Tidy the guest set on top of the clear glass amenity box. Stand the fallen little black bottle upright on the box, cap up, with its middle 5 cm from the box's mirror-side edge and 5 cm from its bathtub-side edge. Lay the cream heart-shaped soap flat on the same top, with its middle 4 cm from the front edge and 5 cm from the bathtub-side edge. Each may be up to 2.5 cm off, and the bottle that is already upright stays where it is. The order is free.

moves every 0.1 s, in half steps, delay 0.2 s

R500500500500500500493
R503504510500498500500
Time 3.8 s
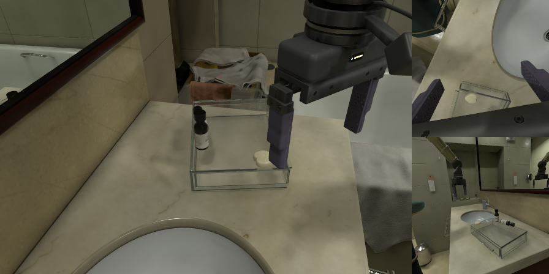C537 R531562324500600500413500451110e590451326

R505510526501496502486
R506520546504484507500
R504526563510468516484
R504534576514454523500
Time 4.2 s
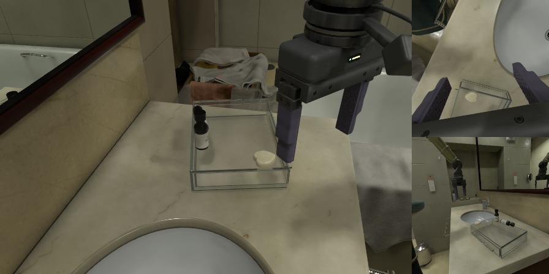C537 R532565329497600501416498446089e590451328

R503538582515444527486
R502540584516438529500
R499540583518436530500
R498544577518438530500
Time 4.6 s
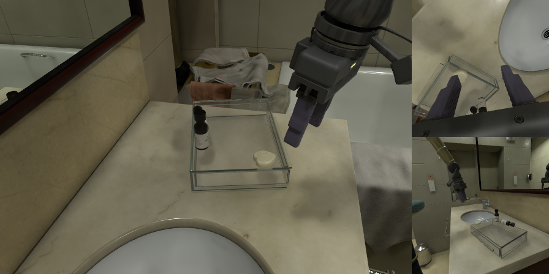C537 R533573347476597507446493416058e590451337

R494546572518440528500
R490548563514450523500
R489550551509466518500
R486546535505480511500
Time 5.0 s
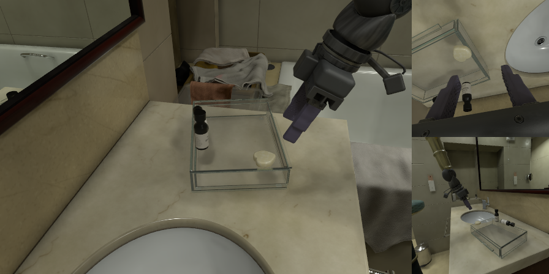C537 R532583363454589504488498401058e583458350

R487534520
R489520507
hold
R500500500
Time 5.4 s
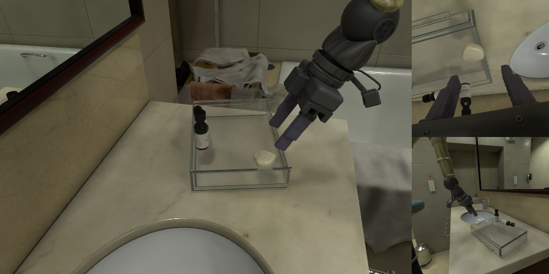C537 R529591368450587501497500400058e577465356

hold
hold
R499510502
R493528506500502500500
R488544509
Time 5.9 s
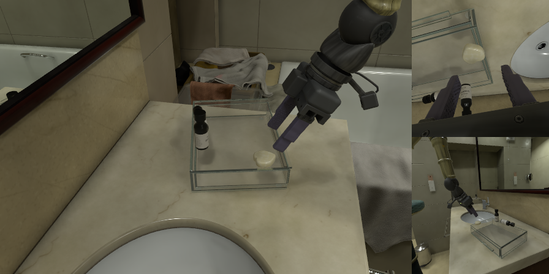C537 R529592368450587502497500400058e576466356

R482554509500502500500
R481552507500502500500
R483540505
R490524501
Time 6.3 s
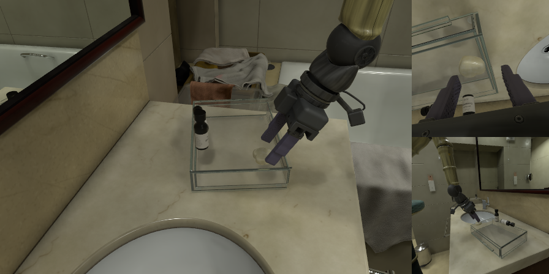C537 R526603370450587502495500400058e568476358

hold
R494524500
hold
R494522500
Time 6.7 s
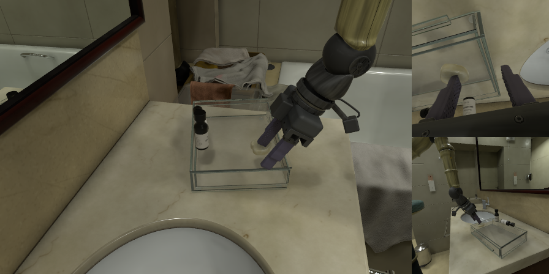C537 R525603370449586505494502400058e566477356

R494512500
R494494500
R498476507
R507464517
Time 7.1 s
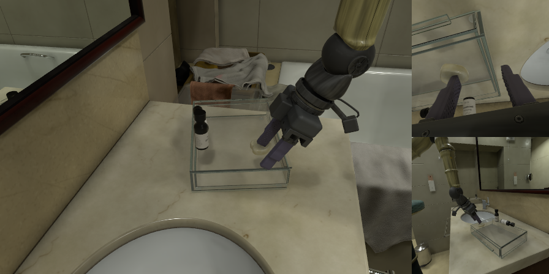C537 R524603370450587504495501400058e567476357

R519472526e528478526
R519492534500498500500
R504516532500496500500
R490532525
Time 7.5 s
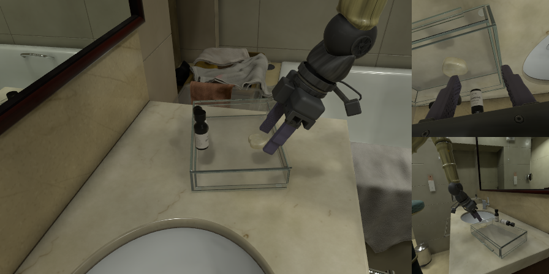C537 R528598376450587503495500400058e573472362

R485536514
R485528504
R491518496
hold
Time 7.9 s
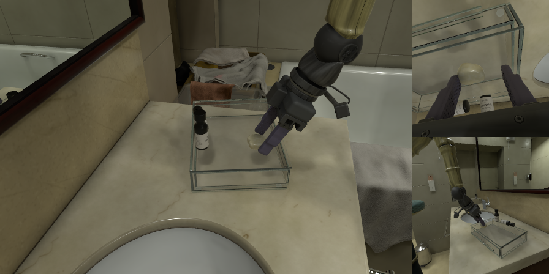C537 R525605381450587502496500400058e569478367

R501504502
R503500510
R502500508
hold
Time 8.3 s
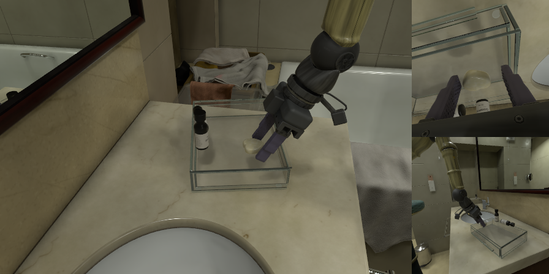C537 R524606380450587502496500400058e568480366

R496498501
R488496501
R480498501
R480498503
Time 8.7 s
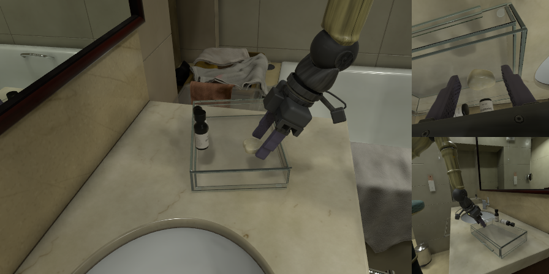C537 R523606381450587502496500400058e569480367

R488500503
R495500503
hold
hold
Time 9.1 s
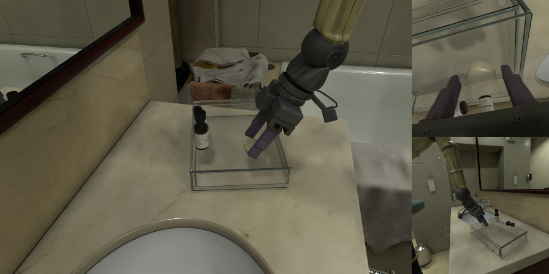C537 R520606381450587502496500400058e568480368

R501500498500500500492
hold
R502498499500500500492
hold
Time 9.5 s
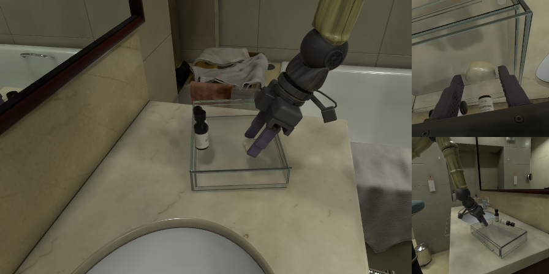C537 R520606381450587502496500400050e568480368

R500500500500500500492
hold
R500500500
R502492506
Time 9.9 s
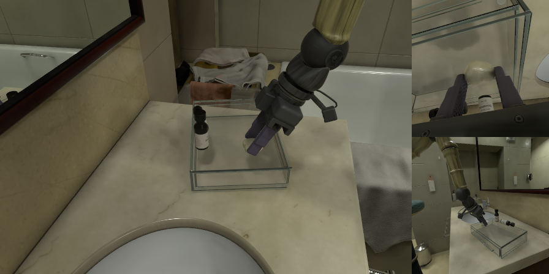C537 R520606381450587502496500400040e568480368

R502478514500500500492
R505468534500502500500
R509468558500504500500
R511476580500506500500
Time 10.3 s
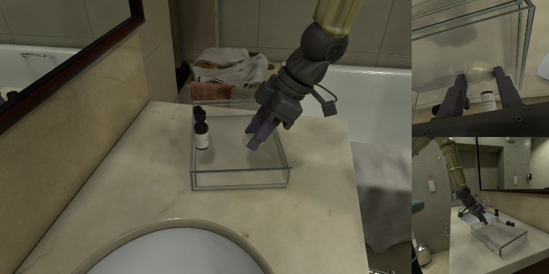C537 R520603384450587502496500400039e570478369

R511486594498508501500
R514498598498508501500
R514506598501508502500
R512516584501508502500
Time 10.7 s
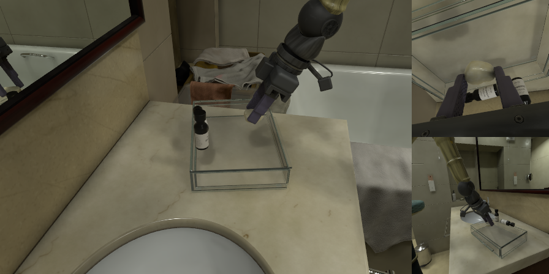C537 R524599405451587504490500400039e585478389

R509522566
R506526546
R505526526
R502518508
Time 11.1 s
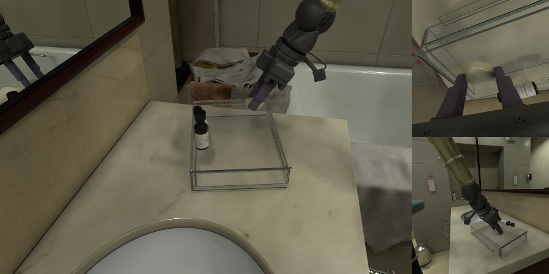C537 R526603420450586506487500401039e593486403

R501506502
hold
hold
R499500498500500500520
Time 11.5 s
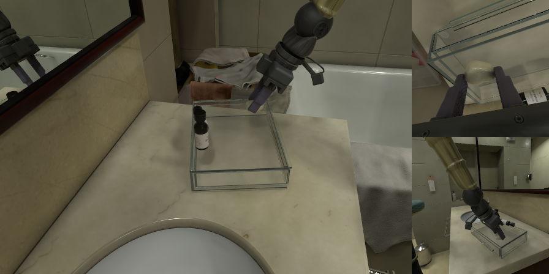C537 R526606421450586506487500401039e593488404

hold
hold
R500500500
hold
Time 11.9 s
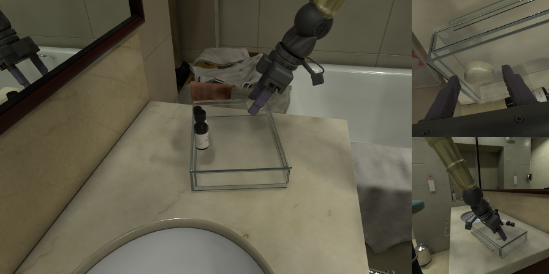C537 R526606421450586506487500401059e593488403

R499488498
R499472496500500500510
R484458488500496500500
R462450475501488504531
R439454465500480506500
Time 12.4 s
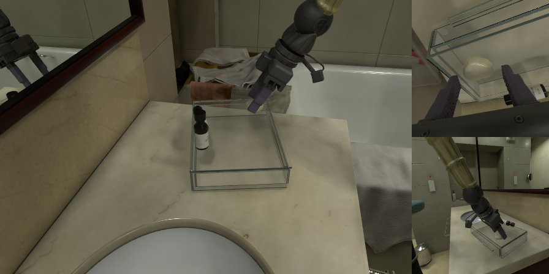C537 R526602420450586506487500401070e596486404

R420470455500476508508e522548542
R419488460501476510500e501562535
R426502464498478509500e486564524
R443510472500484506500e481552513
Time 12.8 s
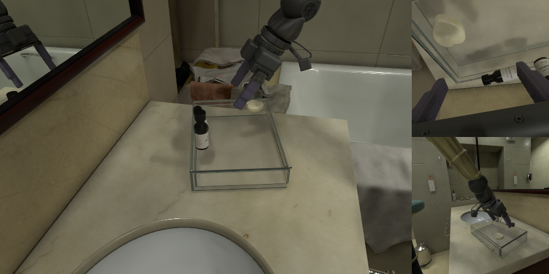C537 R511594412446584499503500400098e600494411

R462514483e478534504
R479510491e483518498
R493504498e493506498
Re500502500
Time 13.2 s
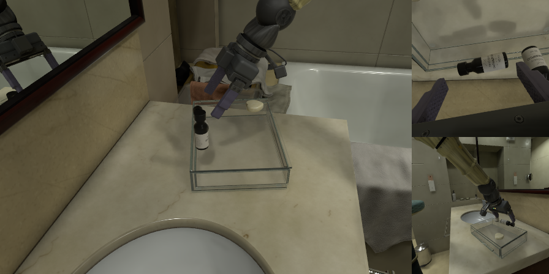C537 R500596407443582493512500401098e596502413

Re500500500
Re500500500
Re498500501
hold
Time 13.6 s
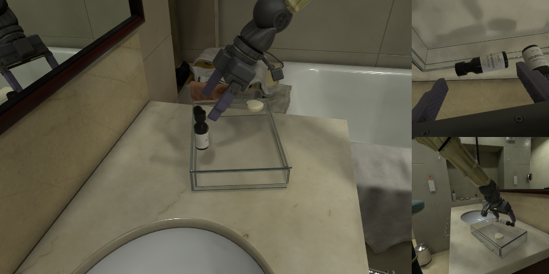C537 R499597407443582494512501401098e596502413

R496506499
R489516497
R482526494
R478532494
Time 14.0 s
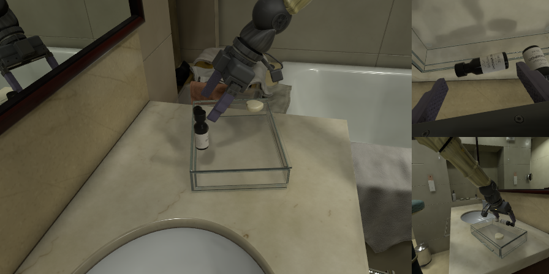C537 R498598407443582494512500401098e594504412

R481530497
R485522498
R489514499
hold
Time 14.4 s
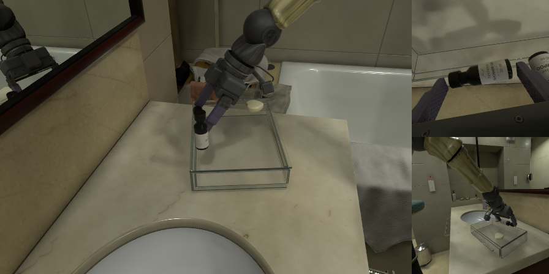C537 R494605406443582493512500401098e590509411

hold
hold
hold
hold
R501498502500500500492
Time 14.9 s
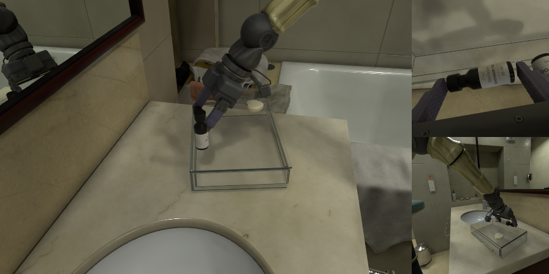C537 R493605406443582494512500401098e589510411

hold
hold
R500500500500500500492
hold
R500500500500500500492
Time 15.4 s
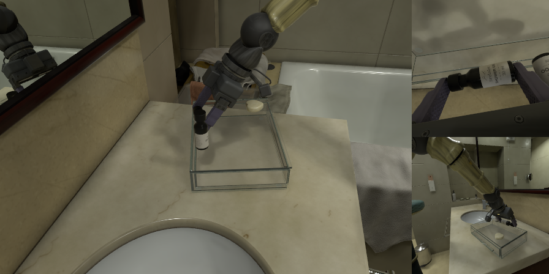C537 R493605406443582494512500401085e589510411

hold
R500500500500500500492
hold
R502498499
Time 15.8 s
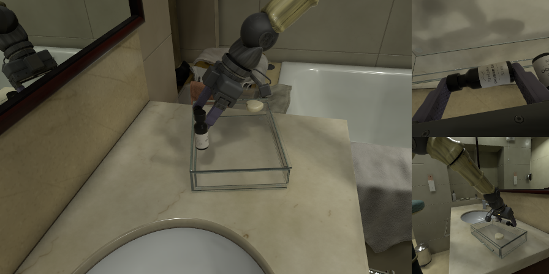C537 R493605406443582494512500401084e589510411

R510486499499502498500
R523474500499506496500
R539472500499524488500
R554482500499542480500
R552496501500546477500
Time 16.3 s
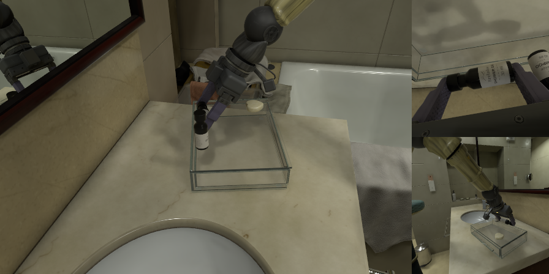C537 R499601406446584497503499400084e589501407

R548512502499542480500e463458438
R534522503498528486500e474488464
R517524502500512494525
R506514498
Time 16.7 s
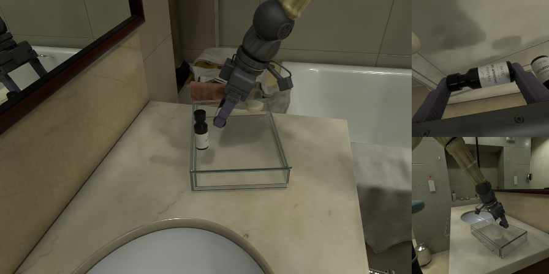C537 R508603407459591510475499403084e580489394

R505504497
R501498498
R496500499
R496500499
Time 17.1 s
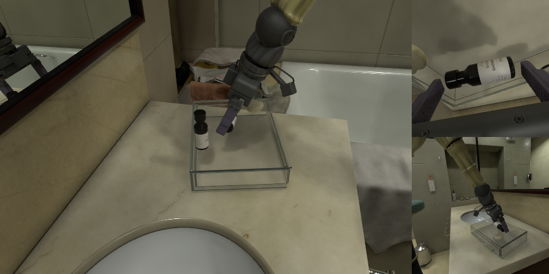C537 R510605407460591511473500404109e578489391

R499498496
hold
hold
R503502505
